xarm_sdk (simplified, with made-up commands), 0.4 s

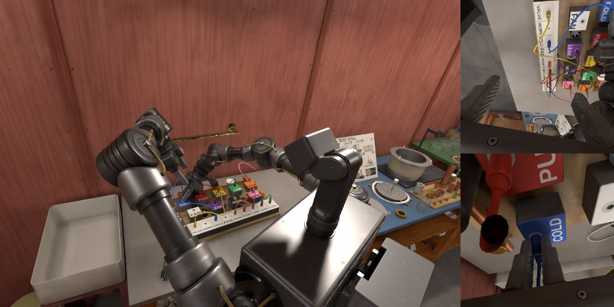R 722 -103 78, 18 51 -84, -95 31 -1, 11. L 560 4 359, -26 -42 -87, 83 -56 3, 90. Camera -86 460 922, 58 -63 -51, -70 -71 7
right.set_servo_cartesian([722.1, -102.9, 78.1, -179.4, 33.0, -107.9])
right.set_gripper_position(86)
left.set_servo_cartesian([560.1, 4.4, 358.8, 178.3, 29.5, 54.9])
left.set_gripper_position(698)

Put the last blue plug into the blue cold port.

right.set_servo_cartesian([722.7, -101.7, 66.0, -180.0, 32.4, -108.3])
right.set_gripper_position(309)
left.set_servo_cartesian([564.4, 4.4, 357.0, 178.5, 29.6, 55.1])
